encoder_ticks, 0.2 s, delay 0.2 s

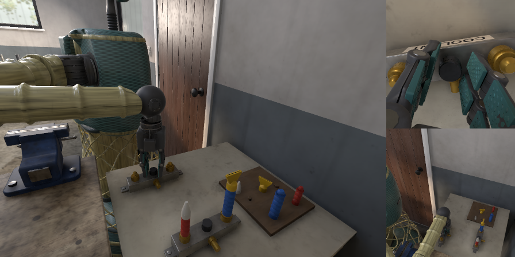R joints 94 50 83 128 89 85 -62, 570 -136 53, 0 0 -100, 64 77 0, 35. Torso joints 598. Base. Camera 1009 -400 434, -64 64 -41, 69 72 5
3113,2614,2994,3502,3063,3019,1340,35,598,0,0,2048

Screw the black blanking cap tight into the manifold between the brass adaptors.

3081,2615,3030,3502,3054,3040,915,35,599,0,0,2048
